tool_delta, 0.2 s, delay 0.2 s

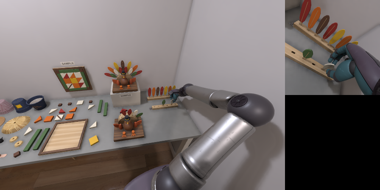R 252 596 647, -1 100 7, -16 -7 98, 18, tips 15 30 125, 23 64 126, 6 63 125, -10 40 66, -21 39 60. Base. Head -20 40. Camera 681, 0 64 77, 100 0 0

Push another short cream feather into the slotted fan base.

R500499511500500500501t500500500i500500500m500500500r500500500l499500499 E501500
